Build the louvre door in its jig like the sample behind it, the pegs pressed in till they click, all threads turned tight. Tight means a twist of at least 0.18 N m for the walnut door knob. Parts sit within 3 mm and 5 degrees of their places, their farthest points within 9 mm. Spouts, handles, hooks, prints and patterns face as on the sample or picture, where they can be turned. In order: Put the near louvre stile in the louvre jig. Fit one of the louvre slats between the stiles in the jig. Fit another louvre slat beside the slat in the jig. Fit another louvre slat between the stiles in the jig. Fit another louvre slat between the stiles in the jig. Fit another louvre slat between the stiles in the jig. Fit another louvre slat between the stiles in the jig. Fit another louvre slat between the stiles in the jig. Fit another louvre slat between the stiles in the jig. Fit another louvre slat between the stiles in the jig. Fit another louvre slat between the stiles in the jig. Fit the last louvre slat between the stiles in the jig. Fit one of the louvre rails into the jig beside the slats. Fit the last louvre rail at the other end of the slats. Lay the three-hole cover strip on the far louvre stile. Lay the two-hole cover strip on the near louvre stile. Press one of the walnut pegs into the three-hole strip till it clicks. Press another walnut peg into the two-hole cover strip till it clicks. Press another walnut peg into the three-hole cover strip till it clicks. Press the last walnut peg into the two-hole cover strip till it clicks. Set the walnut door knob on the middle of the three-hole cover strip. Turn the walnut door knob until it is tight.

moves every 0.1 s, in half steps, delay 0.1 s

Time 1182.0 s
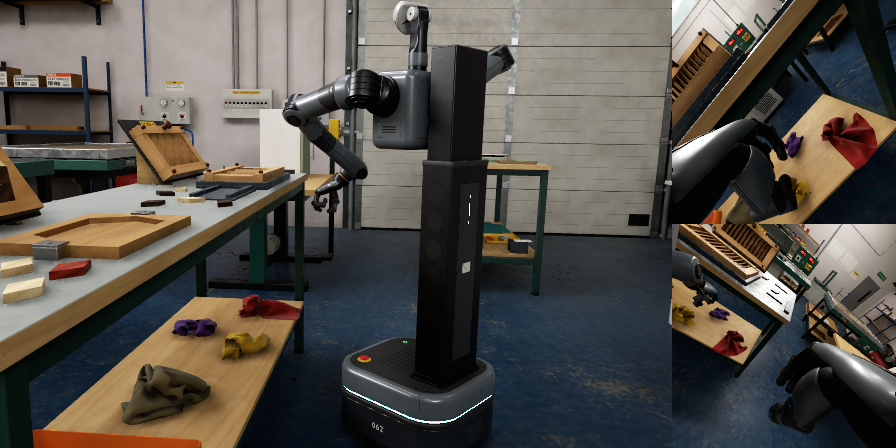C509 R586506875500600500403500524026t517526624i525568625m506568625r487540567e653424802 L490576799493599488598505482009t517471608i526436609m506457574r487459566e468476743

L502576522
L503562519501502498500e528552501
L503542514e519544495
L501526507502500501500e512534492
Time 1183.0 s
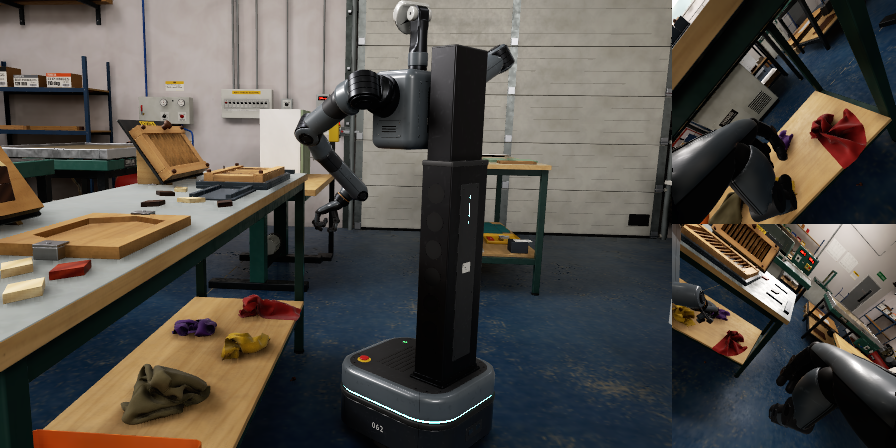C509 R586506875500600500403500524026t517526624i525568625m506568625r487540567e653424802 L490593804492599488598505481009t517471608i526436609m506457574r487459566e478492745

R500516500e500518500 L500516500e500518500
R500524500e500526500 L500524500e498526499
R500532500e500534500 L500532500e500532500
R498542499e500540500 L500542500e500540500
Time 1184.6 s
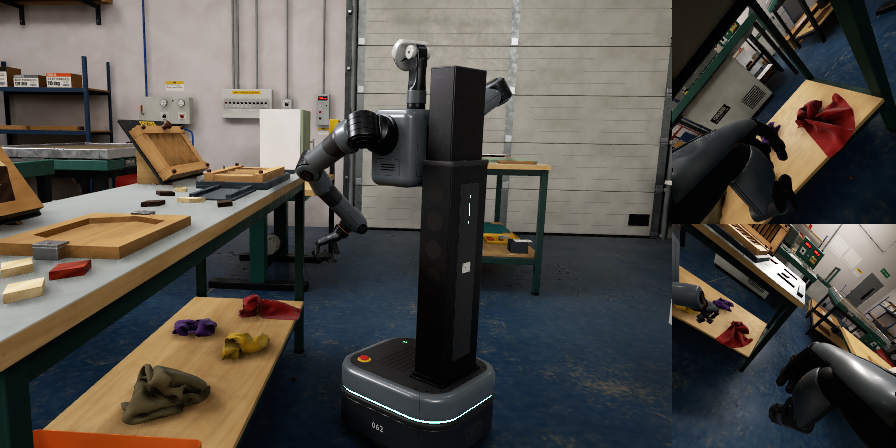C509 R586539875500600500403500524026t517526624i525568625m506568625r487540567e653456803 L490626804492599488598505481009t517471608i526436609m506457574r487459566e479525745

R501542498e500542500 L500542500e500542500
R501540498e500542500 L501540498e500540500
R500540500e500542500 L500542500e500540500
R500542500e500542500 L500542500e500542500
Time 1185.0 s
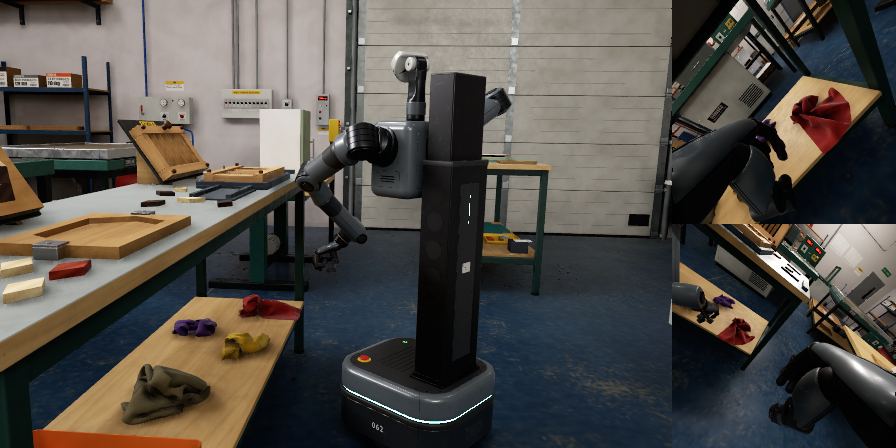C509 R586548875500600500403500524026t517526624i525568625m506568625r487540567e653465803 L490636804493599488598505481009t517471608i526436609m506457574r487459566e479534745

R500542500e500542500 L500542500e500542500
R500542500e500542500 L500540500e498542499
R500542500e500544500 L500542500e500544500
R498542499e500544500 L500542500e500542500
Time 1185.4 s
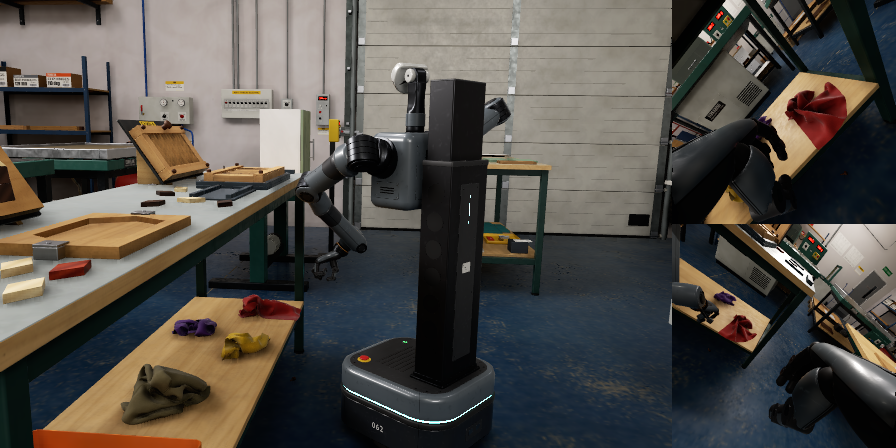C509 R586557875500600500403500524026t517526624i525568625m506568625r487540567e653474803 L490645804492599488598505481009t517471608i526436609m506457574r487459566e479543745

R500542500e500542500 L500542500e500542500
R500540500e500542500 L500540500e498542499
R500542500e500542500 L500542500e500542500
R500540500e500542500 L500542500e500540500
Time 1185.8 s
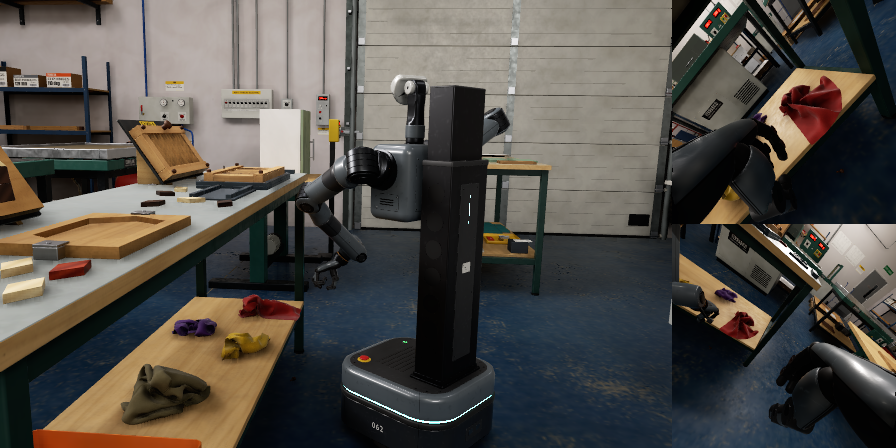C509 R586567875500600500403500524026t517526624i525568625m506568625r487540567e653483803 L490654804493599488598505481009t517471608i526436609m506457574r487459566e479553745

R501536498e501540498 L500536500e496538500
R500526500e502536494 L500526500e494530500
R498516499e502526496 L500516500e496520500
R500506500 L500508500
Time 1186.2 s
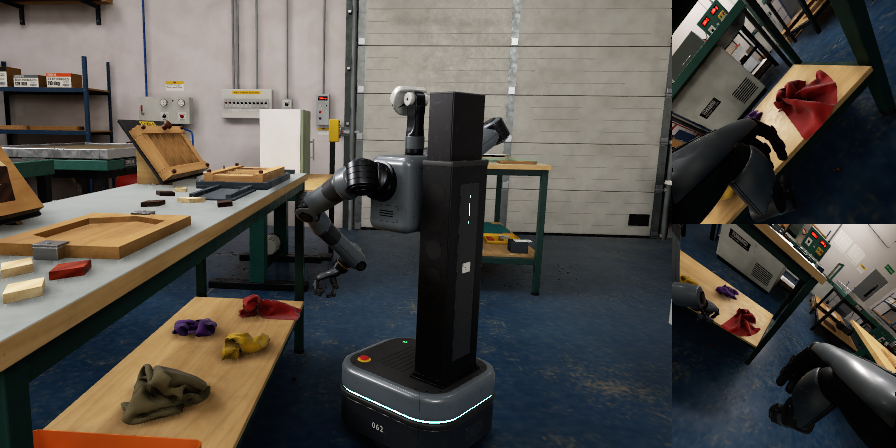C509 R586574875500600500403500524026t517526624i525568625m506568625r487540567e653492802 L490662804493599488598505481009t517471608i526436609m506457574r487459566e478561745

hold
hold
hold
hold
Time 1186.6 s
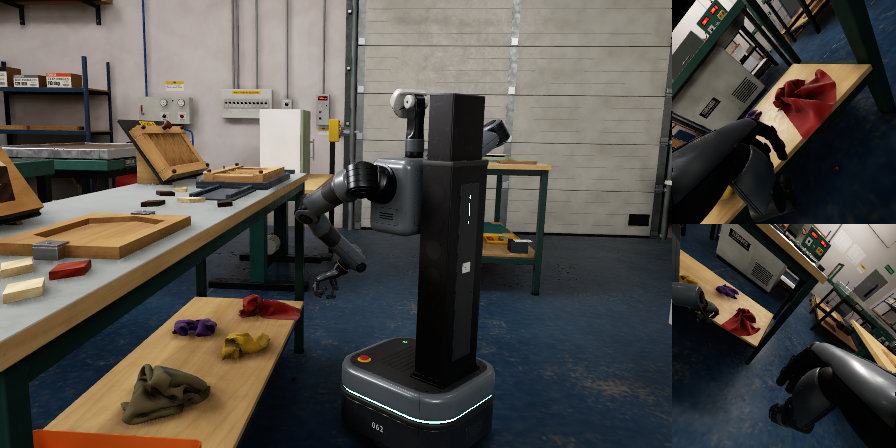C509 R586575875500600500403500524026t517526624i525568625m506568625r487540567e653493802 L490663804493599488598505481009t517471608i526436609m506457574r487459566e478562745

R500504500 L500504500
R500510500e500510500 L500510500e500510500
R500520500e500520500 L501518498e498520499
R498528499e500528500 L501528498e498528499
R498534499e500534500 L500536500e500534500
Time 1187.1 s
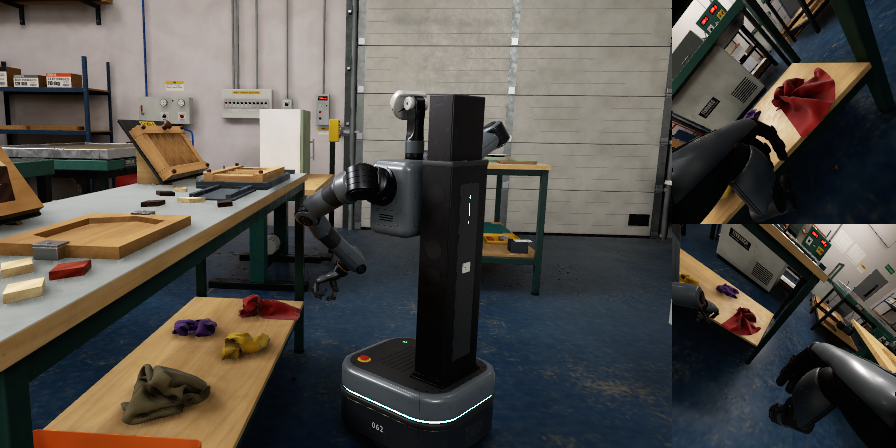C509 R586577875500600500403500524026t517526624i525568625m506568625r487540567e653496802 L490665804492599488598505481009t517471608i526436609m506457574r487459566e478564745

R500542500e500540500 L500544500e502542501
R500550500e499544502 L500550500e503548499
R500554500e498544504 L500552500e504550500
R501548498e499544502 L500546500e503546499
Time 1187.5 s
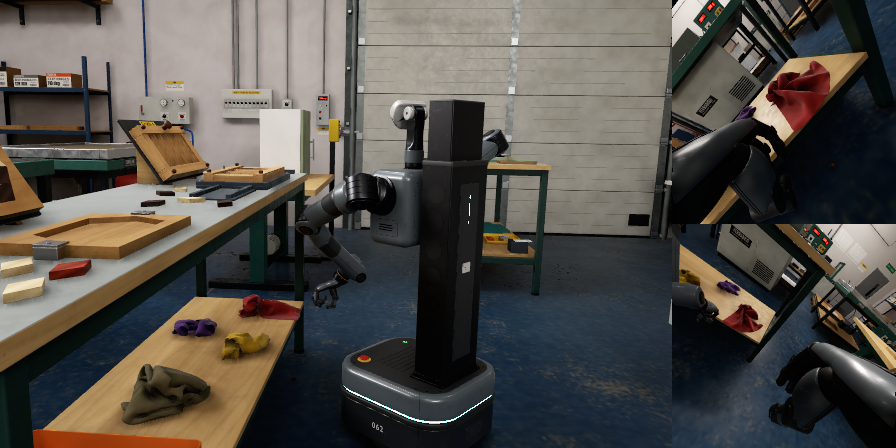C509 R586585875500600500403500524026t517526624i525568625m506568625r487540567e653504802 L490673804492599488598505481009t517471608i526436609m506457574r487459566e478573745

R500540500e500542500 L500540500e500540500
R500538500e500542500 L500540500e498540499
R500542500e500542500 L500542500e498542499
R500544500e500544500 L500544500e500542500
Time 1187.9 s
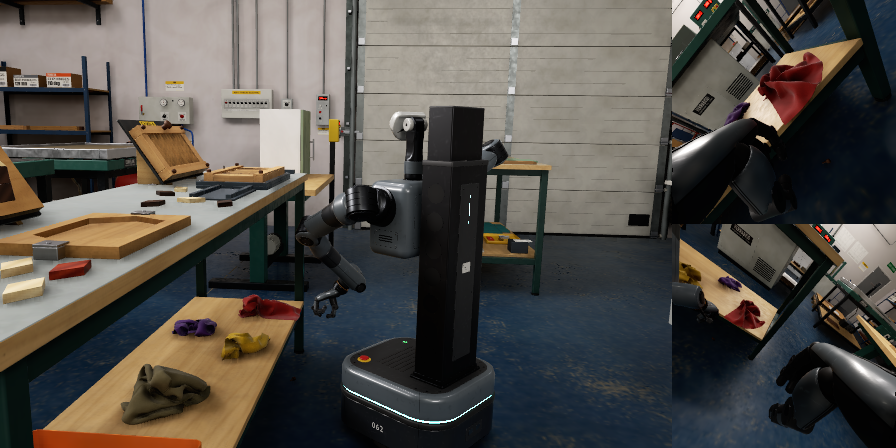C509 R586596875500600500403500524026t517526624i525568625m506568625r487540567e653513803 L490684804492599488598505481009t517471608i526436609m506457574r487459566e479582745

R500542500e500542500 L500542500e500542500
R501540498e500542500 L500540500e498542499
R500542500e500542500 L500542500e498542499
R500544500e500544500 L500544500e500544500
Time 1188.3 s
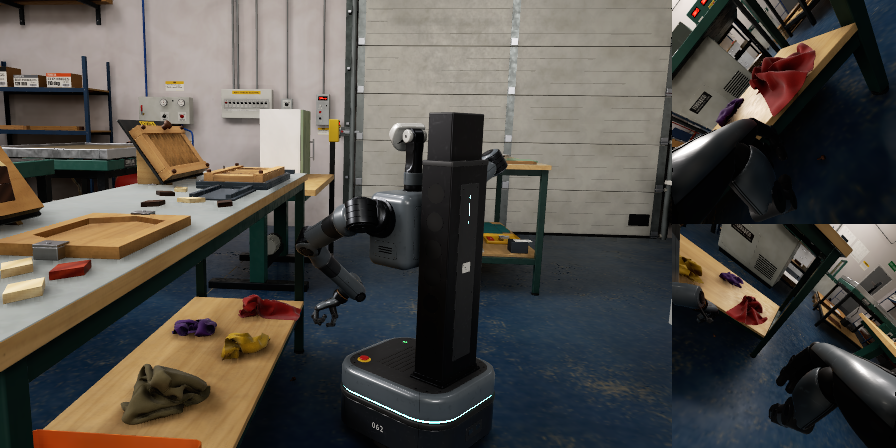C509 R586606875500600500403500524026t517526624i525568625m506568625r487540567e653523803 L490693804493599488598505481009t517471608i526436609m506457574r487459566e479592745

R500542500e500544500 L500542500e498542499
R500542500e500542500 L500542500e498542499
R500542500e500544500 L500544500e500544500
R500544500e502544501 L500544500e500544500
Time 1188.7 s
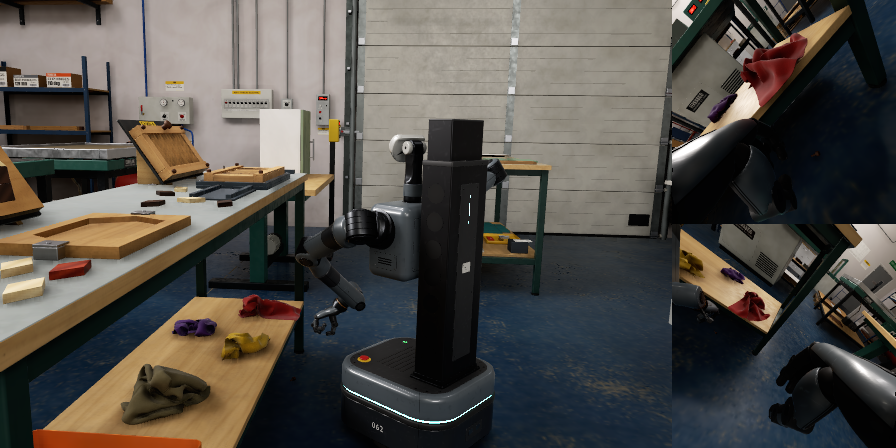C509 R586615875500600500403500524026t517526624i525568625m506568625r487540567e652532803 L490703804492599488598505481009t517471608i526436609m506457574r487459566e479601745

R500542500e502542501 L500542500e500542500
R500540500e500540500 L500540500e498540499
R500542500e500542500 L500542500e500542500
R501540498e500542500 L498540499e498540499
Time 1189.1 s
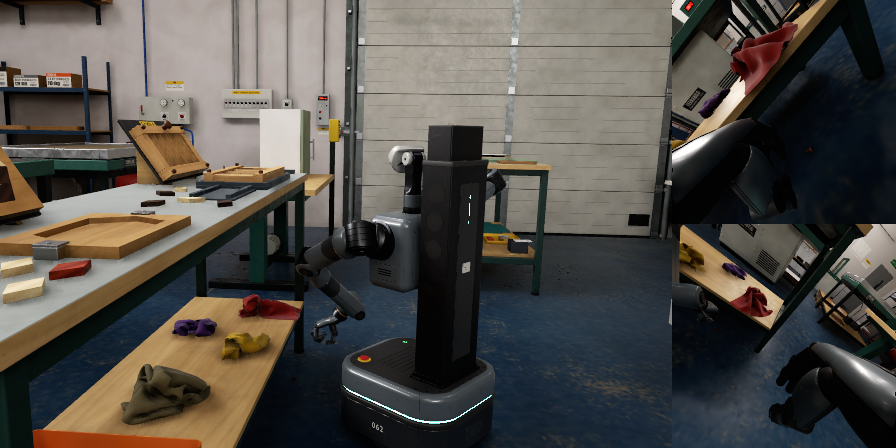C509 R586625875500600500403500524026t517526624i525568625m506568625r487540567e653541803 L490712804493599488598505481009t517471608i526436609m506457574r487459566e479611745

R499540497e500542500 L500542500e500540500
R500540500e500540500 L500540500e500540500
R500542500e499540502 L500540500e500540500
R500540500e500540500 L500540500e500540500
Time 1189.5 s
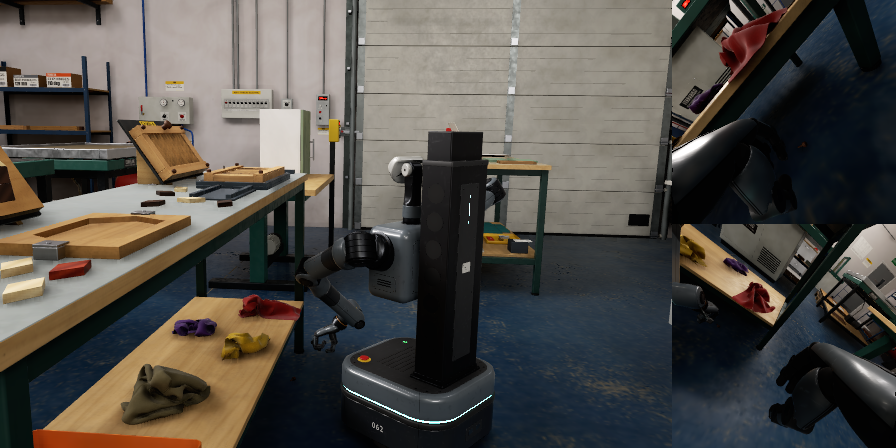C509 R586634875500600500403500524026t517526624i525568625m506568625r487540567e653550803 L490721804493599488598505481009t517471608i526436609m506457574r487459566e479620745

R500538500e500540500 L500540500e498540499
R500534500e501540498 L500534500e496538498
R500528500e502538496 L500526500e494532500
R500518500e502526496 L500518500e496520500
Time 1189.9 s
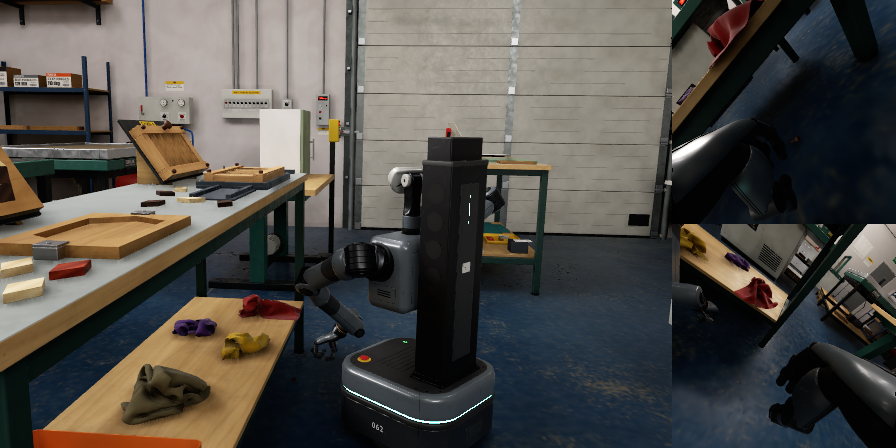C509 R586642875500600500403500524026t517526624i525568625m506568625r487540567e653559802 L490730804493599488598505481009t517471608i526436609m506457574r487459566e478628745

R500508500e500512500 L500510500e499510502
hold
hold
L484512502
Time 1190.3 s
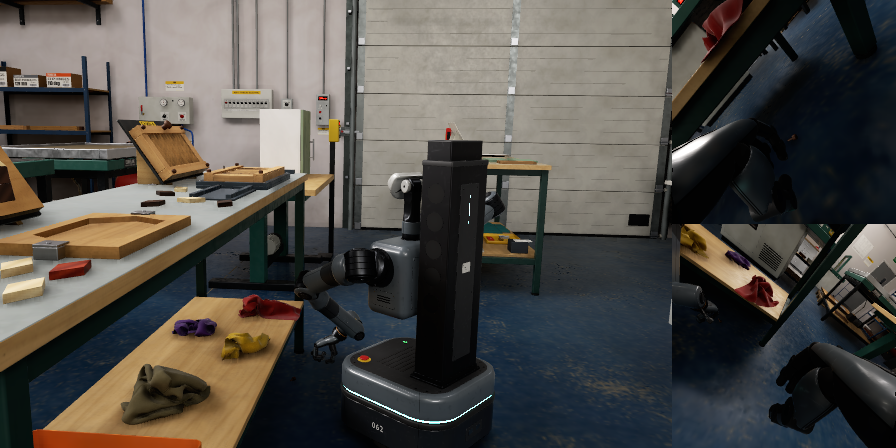C509 R586644875500600500403500524026t517526624i525568625m506568625r487540567e653563802 L490732804493599488598505481009t517471608i526436609m506457574r487459566e478631745

L464522503
L449532503
L439536505500498500500
L435536506
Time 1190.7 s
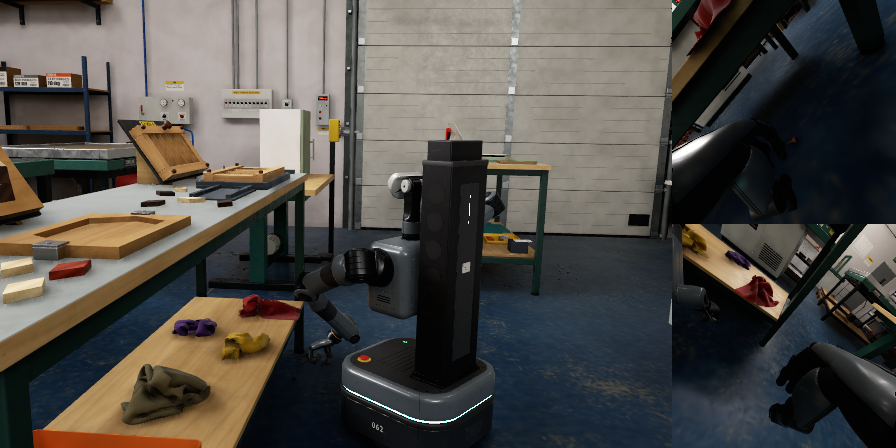C509 R586644875500600500403500524026t517526624i525568625m506568625r487540567e653563802 L484736805493599488598505481009t517471608i526436609m506457574r487459566e478633743

L435534506
L439528505e505510498
L444520505
L446512504
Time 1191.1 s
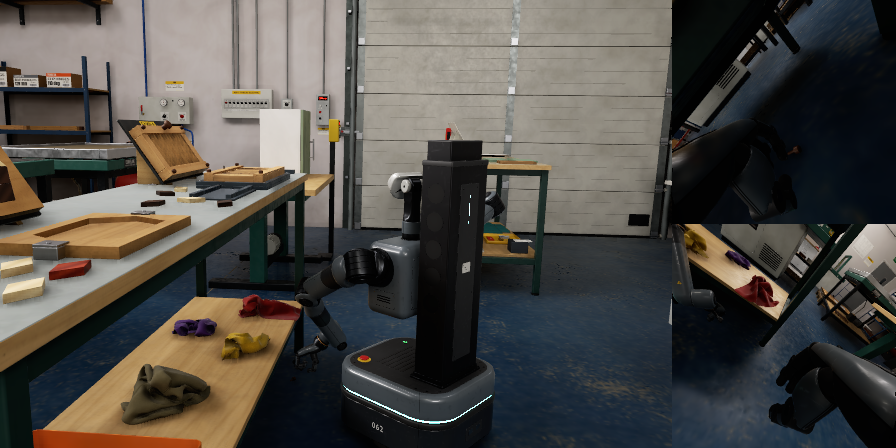C509 R586645875500600500403500524026t517526624i525568625m506568625r487540567e653563802 L470744806493599488598505482009t517471608i526436609m506457574r487459566e479636742

L450510501
L462506504
L473504502
L487502501
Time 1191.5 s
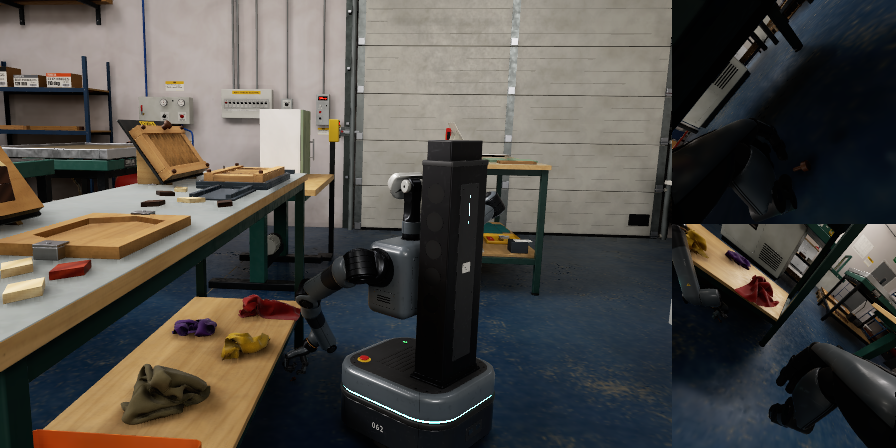C509 R586645875500600500403500524026t517526624i525568625m506568625r487540567e653563802 L459746807493599488598505482009t517471608i526436609m506457574r487459566e479638741

hold
hold
hold
L498512499
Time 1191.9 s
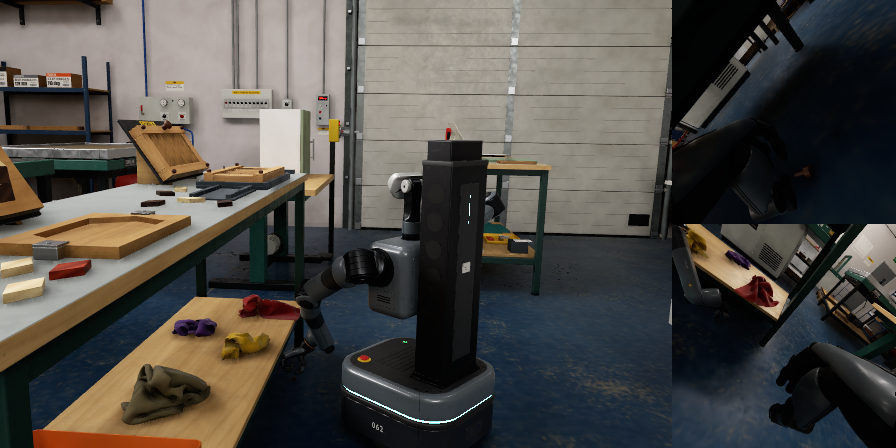C509 R586645875500600500403500524026t517526624i525568625m506568625r487540567e653563802 L458746807493599488598505482009t517471608i526436609m506457574r487459566e479638741

L496524500500498500500
L496528500
L497524501
L500520500500500500500
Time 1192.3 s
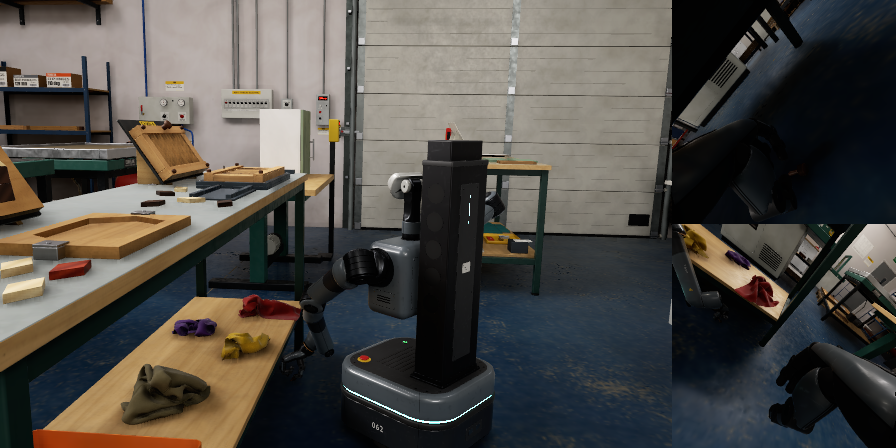C509 R586645875500600500403500524026t517526624i525568625m506568625r487540567e653563802 L457751807493599488598505483009t517471608i526436609m506457574r487459566e483642741

L500516500
L500514500
L500512500
hold
